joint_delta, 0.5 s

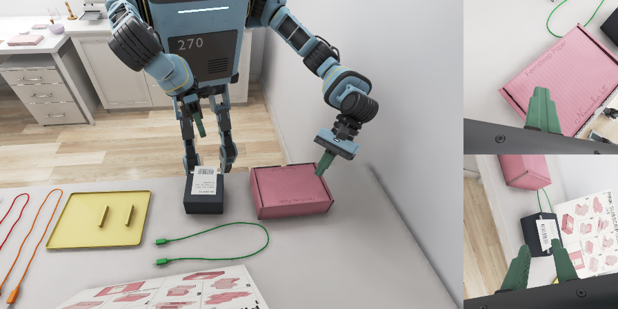R joints 114 -1 -147 136 15 -106 75, 379 -93 136, 91 5 -41, 41 -14 90, 30. L joints 78 26 -51 56 80 -70 -51, 667 195 141, 28 -51 -82, -91 -40 -6, 0. Torso joints 483. Base. Camera 991 -200 693, -63 23 -74, 33 95 1

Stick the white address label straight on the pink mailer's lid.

R500500500500500501500500 B499501499
